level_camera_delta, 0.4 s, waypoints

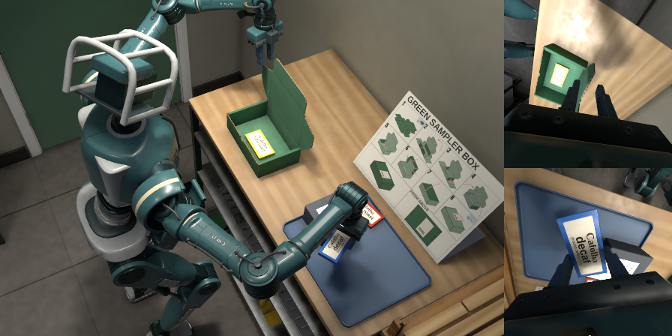R 281 1363 754, 1 100 0, -83 1 56, 56. L 79 1258 1343, 5 99 -13, 76 4 65, 30. Base. Camera 1490, 2 81 59, 100 -3 0

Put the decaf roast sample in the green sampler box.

R432501634501442500490 L500500500 B500500500
